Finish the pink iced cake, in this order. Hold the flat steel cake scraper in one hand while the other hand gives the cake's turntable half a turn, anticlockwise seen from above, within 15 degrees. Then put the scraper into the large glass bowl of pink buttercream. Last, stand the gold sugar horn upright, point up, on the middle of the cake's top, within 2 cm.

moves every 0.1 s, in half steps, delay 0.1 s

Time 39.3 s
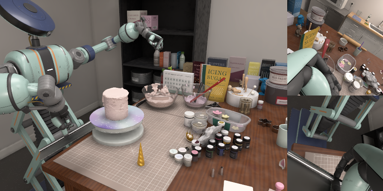C521 R432609425537591483462531587000t518538605i520557607m506545563r490543556e346561399 L520555573493555417402481496000t521456581i517452624m506457575r490460567e435558658

L513592416508538473500e589622431
L503582393510542469500e592608417
L498572382511544468500e586580410
L490564374511544463500e579560407
L482558368511544461500e574544402
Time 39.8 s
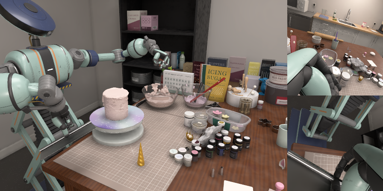C521 R432609425537591483462531587000t518538605i520557607m506545563r490543556e346560399 L525578549480566427405505531000t521456581i517452624m506457575r490460567e452579645

L474552366512544459500e569532400
L467542368514544456500e563522397
L462534374512542455500e555514400
L457530380512542455500e551502400
L456524391511540457500e544492406
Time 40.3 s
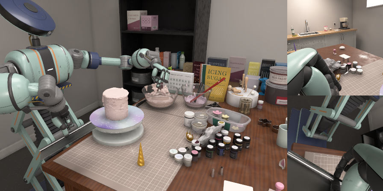C521 R432609425537591483462531587000t518538605i520557607m506545563r490543556e346560399 L519591515481582445433530568000t521456581i517452624m506457575r490460567e466584625

L456520400511538457500e538488410
L456516411511534459500e531488415
L459514423511530463500e526492417
L462510434509526467500e520486430
L467510447506524472500e515486439
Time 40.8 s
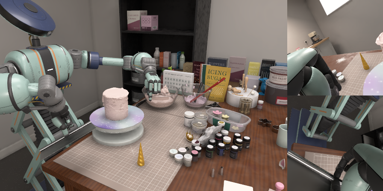C521 R432609425537591483462531587000t518538605i520557607m506545563r490543556e346560399 L509598489499591459473539588000t521456581i517453624m506457575r490460567e474580607

L473506459505520476500e512488446
L477504469504516482500
L483502479504510486500
L489502490502506492500
hold
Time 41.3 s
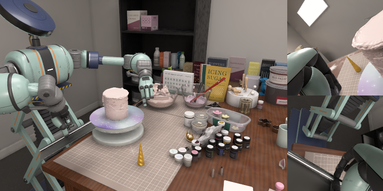C521 R432609425537591483462531587000t518538605i520557607m506545563r490543556e346560399 L504600478511592463496537593000t521456581i517453624m506457575r490460567e477577598

hold
hold
hold
hold
L492496503
hold
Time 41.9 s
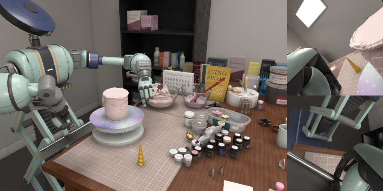C521 R432609425537591483462531587000t518538605i520557607m506545563r490543556e346560399 L503600478511592463497538593000t521456581i517453624m506457575r490460567e477577597

hold
hold
L490512502
L483526503
L479536503
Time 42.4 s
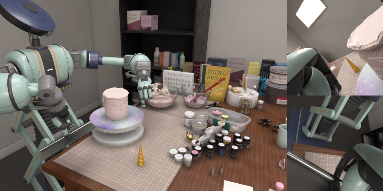C521 R432609425537591483462531587000t518538605i520557607m506545563r490543556e346560399 L502602478511592463497537593000t521456581i517453624m506457575r490460567e477577598

L479534503500498500500e500512491
L479532503e500512491
L483526503
Rt502513494i502485489 L488516503
hold
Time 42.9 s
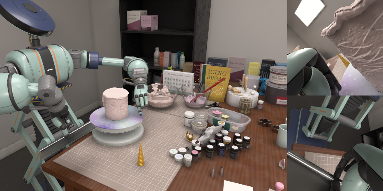C521 R432609425537591483462531587000t518538605i520557607m506545563r490543556e346560399 L498610478512592463497537593000t521456581i517453624m506457575r490460567e476580600

hold
L496500500
L496504500
L495508502
L496510503
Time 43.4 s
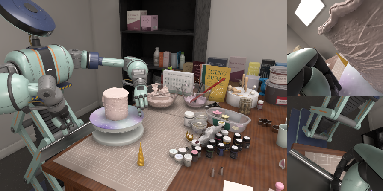C521 R432609425537591483462531587000t519538606i519557607m506545563r490543556e346560399 L498611478512592463497537593000t521456581i517453624m506457575r490460567e476581600

L496510503
L495510502
L495498502
hold
hold
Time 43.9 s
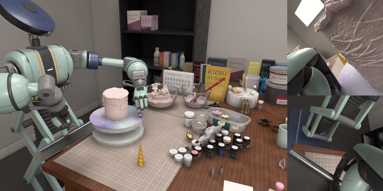C521 R432609425537591483462531587000t519538606i519557607m506545563r490543556e346560399 L498612478512592463497538593000t521456581i517452625m506457575r490460567e476581600

hold
hold
hold
L496498503
L498500510501502498500
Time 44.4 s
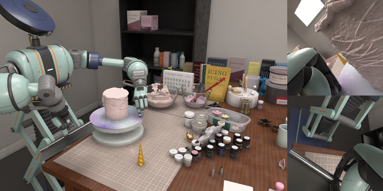C521 R432609425537591483462531587000t519538606i519557607m506545563r490543556e346560399 L498612478512592463497537593000t521456581i517452624m506457575r490460567e476581600

L498502519501504498500
L498502532501506498500
L495502544502506496500i499500500
L489502557502508496500
L482502562502508496500
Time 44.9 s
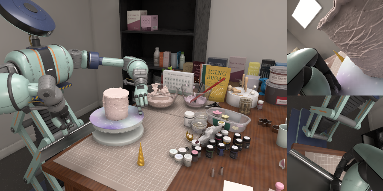C521 R432609425537591483462531587000t519538606i519557607m506545563r490543556e346560399 L498612486512592463501537593000t521456581i517451625m506457575r490460567e475581605

L475502563503510495500
L468502560503510495500
L460502557502510496500
L454502551502510496500
L448502544504510495500i500501500
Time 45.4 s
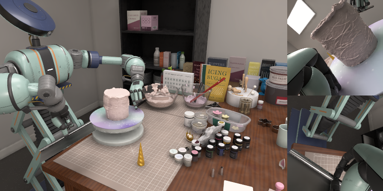C521 R432609425537591483462531587000t519538606i519557607m506545563r490543556e346560399 L491612501513592463511536593000t521456581i517452625m506457575r490460567e469581620

L444502540504510495500
L441502532502510496500
L437502526502510496500
L432502519503510495500
L431502510503508495500
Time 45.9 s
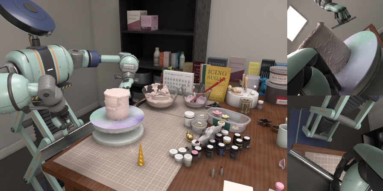C521 R432609425537591483462531587000t519538606i519557607m506545563r490543556e346560399 L477612510514592464520533592000t521456581i517452624m506457575r490460567e464579630

L431502501504508495500
L432504495504510497500
L432504486502510496500
L435504478503510495500
L437504470504510495500i500502499
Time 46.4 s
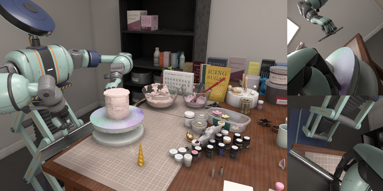C521 R432609425537591483462531587000t519538606i519557607m506545563r490543556e346560399 L460612508516592464529531591000t521456581i517451625m506457575r490460567e464580630

L442506464504510495500i500503499
L446506459503510495500
L451506453503510495500i501506498
L457506447504510497500i501505498
L463506447504510497500i501505498
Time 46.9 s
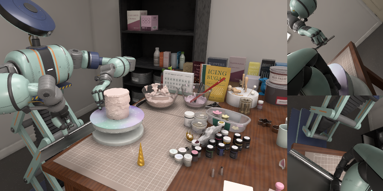C521 R432609425537591483462531587000t519538606i519557607m506545563r490543556e346560399 L448612497517592465538527589000t521456581i517451625m506457575r490460567e471584615

L472508452504508497500i501505498
L481508460504506497500i500501500
R496498503 L487506472
L490506484501502498500i500501500
Li500501499
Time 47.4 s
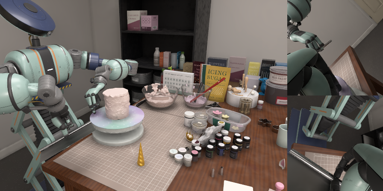C521 R432609425537591483462531587000t519538606i519557607m506545563r490543556e345560399 L443612487517592465543525587000t521456580i517453624m506457575r490460567e475586599

hold
hold
Li499497501
Li499498501
L496502503i499497501
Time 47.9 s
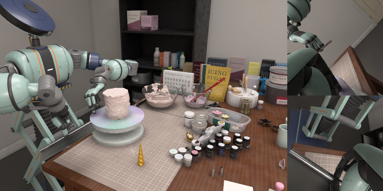C521 R432609425537591483462531587000t519538606i519557607m506545563r490543556e345561399 L443612486517592465543525587000t521457580i518455624m506457575r490460567e475586598

L497502507i500499500
L498502514502500501500i500499500
L500502520502498501500i500501500
L500502518
L500500513i500501500
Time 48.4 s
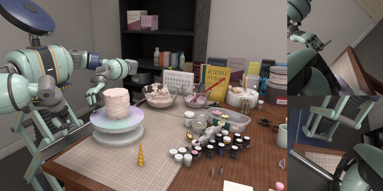C521 R432609425537591483462531587000t519538606i519557607m506545563r490543556e345561399 L443612489517592466542524587000t521456580i517452624m506457575r490460567e475585601

L498500508
L498500504i500499500
hold
hold
hold
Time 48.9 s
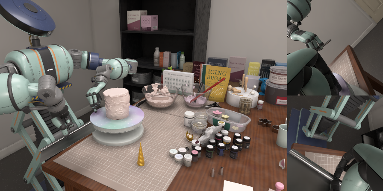C521 R432609425537591483462531587000t519538606i519557607m506545563r490543556e345561399 L444612490517593466542524587000t521456580i518454624m506457575r490460567e474585603

R495504506497492505500 L496484500499498502500
R492514512498484510500 L494468499500494504500i499497501
R492522518497476516500 L488462497499486506500i499498501
R490528522495470520500 L482466492500478509500
R491530524494468522500 L478468490500470513500
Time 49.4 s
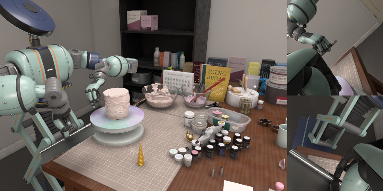C521 R431613427531594486448529581000t519538606i519557607m506545563r490543556e350561399 L443606490516593467535526590000t521456580i517453624m506457575r490460567e475583602

R489530524494468522500 L475468488501468516500
R489530524496468522500 L476472485501468516500
R489530524496468522500 L474478481500468513500
R490530522495470520500 L474482479500468513500
R490532522494474517500 L475484477501468516500
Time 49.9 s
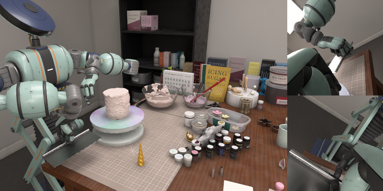C521 R428622433515598489422519560000t519538606i519557607m506545563r490543556e363563403 L437600486512595472504528596000t521456580i517452624m506457575r490460567e477582590

R490542522497484512500 L477484478501468516500
R491550520497492505500 L477486478500470513500
R492546516 L482488483500476509500
R495536511 L485492489501484507500
R497524507 L491496496500492504500
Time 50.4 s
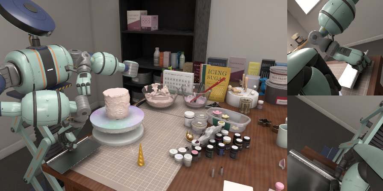C521 R426634437509599487415514551000t519538606i519557607m506545563r490543556e370567405 L432596480507596474476526593000t521456580i517452624m506457575r490460567e477581573

R497518505501500498500
R496514503
R497512501 L495498502
R497508501
L496498500
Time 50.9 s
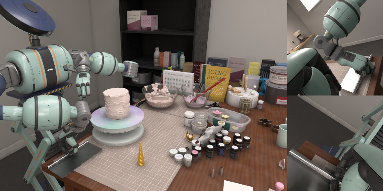C521 R426639438509599488415514551000t519538606i519557607m506545563r490543556e370570405 L432596480506597475474526593000t521456580i517452624m506457575r490460567e476581571

hold
hold
R497498501500500500500t500507497i501492495
Rt500499500i500499500
Ri500501500
hold
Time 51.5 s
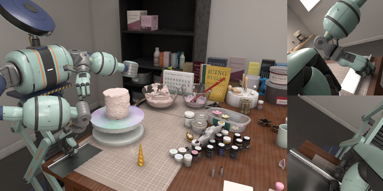C521 R426639438509599488415514551000t519537607i519558607m506545563r490543556e370571405 L432596480506596474474526593000t521456580i517452624m506457575r490460567e476581571

Rt500500499i500501500
Rt500499500i500501500
Rt500495501i499505500m500500501
Rt500492501i499508500m500499505r500498504
Rt499493501i498506500m500500506r500497506
Rt499496500i498505500m500500506r500497507
Rt499499499m500500506r500499506
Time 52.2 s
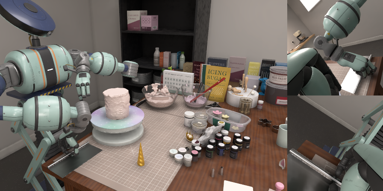C521 R426639438509599488415514551011t518529607i518565607m506544567r490541559e370570405 L432596480506596474474526593000t521456580i517452624m506457575r490460567e476581571

Ri499502501m500499505
hold
Rm500500502r500500501
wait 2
Lt500500502i499497501
Lt499501515i498483504
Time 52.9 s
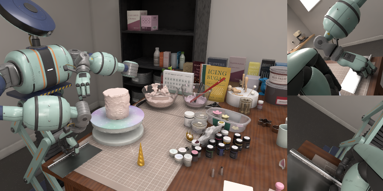C521 R426639438509599488415514551012t518528606i517567607m506544574r490540566e370570405 L432596480506596474474526593000t521456580i517452624m506457575r490460567e476581571

Lt497517537i498467504
Ri499500501 Lt495545541i499451499
Lt496551527
Li500474496
Lt499519498i500485496
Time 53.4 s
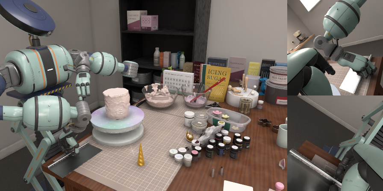C521 R426639438509599488415514551012t518528606i517566608m506544574r490540566e370570405 L432596480506596474474526593053t516500625i515406627m506457575r490460567e476581571

Lt499508498i500491497
hold
hold
Lt500501500
R497498501 Lt500492502i500508502
R497482501 Lt500489502i499511502
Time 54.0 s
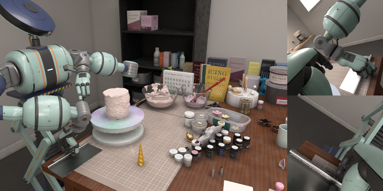C521 R426639438509599488415514551012t518528606i517566608m506544574r490540566e370570405 L432596480506596474474526593071t515512623i515395624m506457575r490460567e476581571

R499462497e514482504 Lt500486501i499513501
R502440490i500499500 Lt500489497i500512495
R505426480498498499500 Lt500490492i500511490
R511428472496486498500i500499499 Lt500490487i501510486
R519436469493474497500e532464517 Lt501490485i501509487
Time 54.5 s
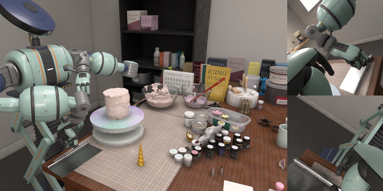C521 R427626435510599488414515549012t518528606i517566608m506544574r490540566e369565405 L432596480506596474474526593041t515493620i515416618m506457575r490460567e476581571

R521456474491466496500e534450522 Lt501491489i501509492
R521474479491462496500e535448525 Lt501490494i501509496
R519484482491462496500e533460524 Lt501492498i501502499
R521484483491462496500e535466525 Lt500496500i500503500
R518488484491462496500e530480521 Lt500498500i500502500
